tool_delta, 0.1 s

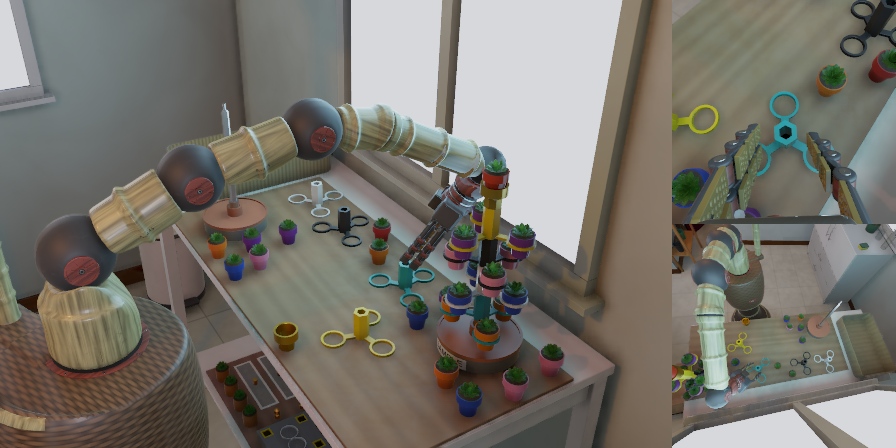R 168 880 1385, -47 86 18, 36 0 93, 53. Base. Camera 992, -1 50 87, 100 2 0

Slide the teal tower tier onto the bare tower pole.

R502500501500500500499 B500500500
